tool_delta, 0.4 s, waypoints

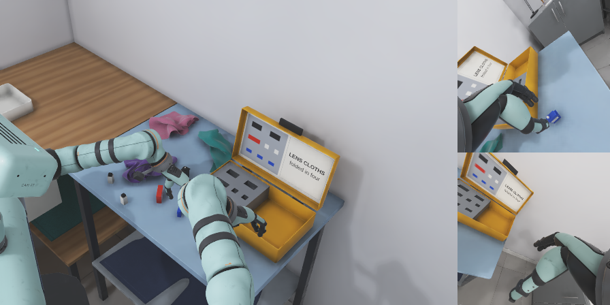R 68 826 676, 0 100 0, 90 0 44, 81, tips 13 -10 103, 18 89 104, 3 90 105. L -89 1034 986, 0 100 0, -98 0 18, 37, tips 13 -15 105, 18 -64 105, 4 -64 105. Base. Camera 1910, 4 65 76, 100 -6 0

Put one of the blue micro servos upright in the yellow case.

R500500500500500500500 L502498548500500501501t500500500i500500500m500500500
